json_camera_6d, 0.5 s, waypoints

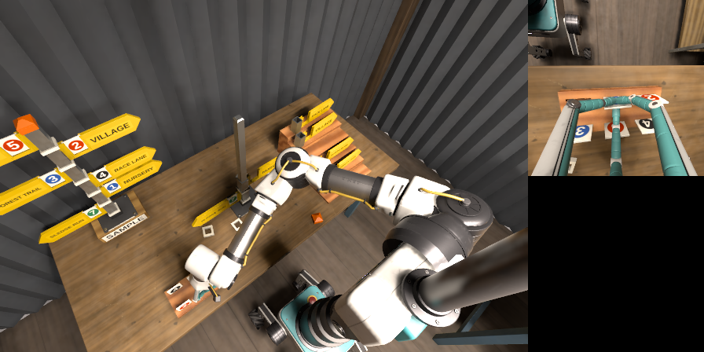R -217 412 976, -16 60 78, -98 1 -21, 0, tips 0 -5 199, 5 3 199, -8 5 199. Base. Camera 1104, 3 -53 -84
{"arm": {"position": [-0.217, 0.412, 0.976], "rotation": [0.135, 0.800, -0.585, -0.977, 0.010, -0.212], "gripper": 0.000, "thumb": [0.000, -0.005, 0.199], "index": [0.005, 0.003, 0.199], "middle": [-0.008, 0.005, 0.199]}, "base": [0.000, 0.000, 0.000]}

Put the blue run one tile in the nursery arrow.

{"arm": {"position": [-0.213, 0.389, 0.947], "rotation": [0.136, 0.797, -0.588, -0.978, 0.015, -0.207], "gripper": 0.005, "thumb": [0.000, 0.007, 0.194], "index": [-0.010, -0.005, 0.192], "middle": [0.008, -0.005, 0.192]}, "base": [0.000, 0.000, 0.000]}
